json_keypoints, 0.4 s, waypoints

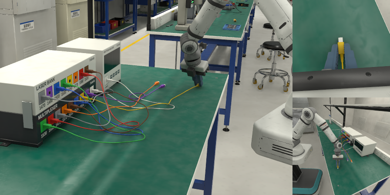R 583 -163 20, 4 -50 -87, -100 -8 0, 11. Base. Camera -304 1319 521, 59 -74 -32, -78 -63 3
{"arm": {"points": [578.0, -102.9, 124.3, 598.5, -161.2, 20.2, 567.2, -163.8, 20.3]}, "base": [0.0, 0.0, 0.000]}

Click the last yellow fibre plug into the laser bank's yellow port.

{"arm": {"points": [555.3, 23.8, 193.7, 594.8, -21.8, 89.4, 576.7, -32.8, 89.5]}}
